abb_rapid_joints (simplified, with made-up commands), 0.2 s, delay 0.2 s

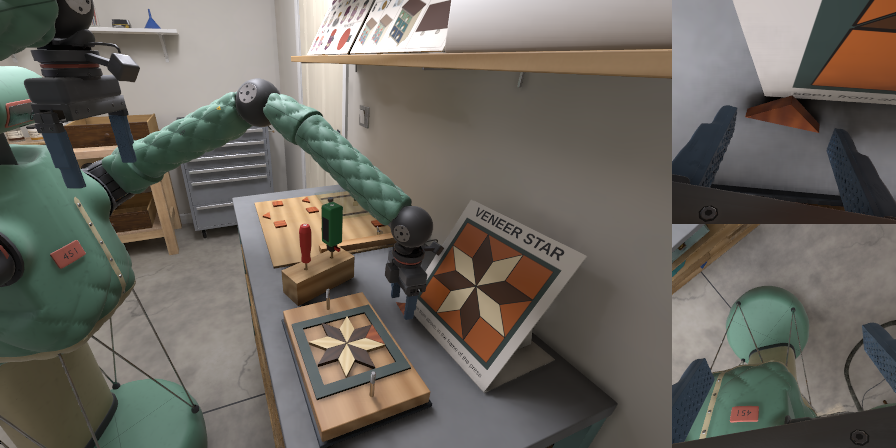R joints 137 55 -86 126 -43 105 -101, 429 -206 410, 0 0 -100, 0 -100 0, 110. L joints 119 0 -143 69 143 -62 54, 930 -54 28, 0 0 -100, 26 -97 0, 68. Torso joints 524. Camera 783 -667 553, -2 89 -45, 100 2 0
T_ROB_R: MoveAbsJ [136.5,54.6,-86.2,126.2,-42.6,105.5,-100.7], v10, fine, tool0;
T_ROB_R: g_MoveTo 110.0;
T_ROB_L: MoveAbsJ [119.4,0.1,-143.1,68.7,143.3,-61.6,54.4], v10, fine, tool0;
T_ROB_L: g_MoveTo 67.6;
Set_torso [523.9];

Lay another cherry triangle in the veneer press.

T_ROB_R: MoveAbsJ [136.6,54.7,-86.2,126.4,-42.6,105.4,-100.7], v10, fine, tool0;
T_ROB_L: MoveAbsJ [117.7,1.0,-141.1,68.8,140.1,-61.6,55.9], v40, fine, tool0;
